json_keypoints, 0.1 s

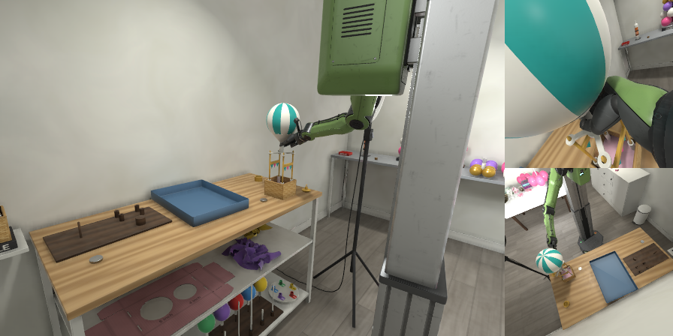R 547 -625 291, 85 9 -52, 9 -100 -2, 18, tips 16 28 124, 26 61 127, 6 61 125, -10 43 56. Base. Camera -93 656 521, 53 -81 -25, -83 -55 1
{"arm": {"points": [444.8, -635.5, 353.7, 545.0, -606.1, 291.6, 548.4, -643.9, 290.9], "thumb": [15.9, 27.8, 124.4], "index": [25.8, 60.8, 126.6], "middle": [5.7, 60.7, 125.3], "ring": [-10.2, 42.9, 56.0]}, "base": [0.0, 0.0, 0.000]}

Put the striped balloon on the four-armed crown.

{"arm": {"points": [444.5, -636.5, 352.6, 544.5, -605.5, 290.3, 548.2, -647.1, 289.6], "thumb": [15.9, 25.2, 124.4], "index": [24.7, 63.2, 126.6], "middle": [5.8, 63.7, 125.2], "ring": [-10.2, 43.0, 56.0]}, "base": [-0.2, 0.0, 0.000]}
